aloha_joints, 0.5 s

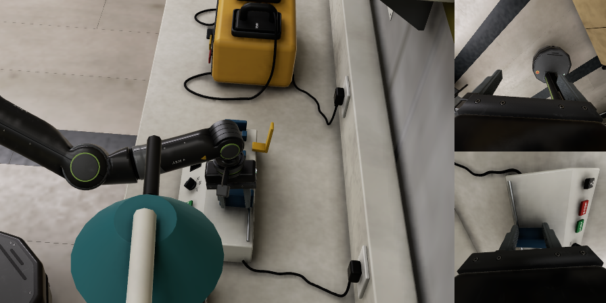R joints 36 59 48 45 -91 108, 528 -689 115, 11 -11 -99, -70 70 -15, 46. L joints -10 147 141 -54 42 -143, 311 319 278, 0 0 -100, 0 -100 0, 110. Torso joints 769. Camera -152 -1336 1301, 48 48 -73, 75 -66 5
[-0.171, 2.557, 2.463, -0.948, 0.729, -2.489, 1.00, 0.626, 1.032, 0.829, 0.783, -1.581, 1.879, 0.42, 0.769]

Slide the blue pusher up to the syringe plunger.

[-0.169, 2.558, 2.464, -0.948, 0.729, -2.488, 1.00, 0.626, 1.027, 0.833, 0.783, -1.581, 1.884, 0.42, 0.769]
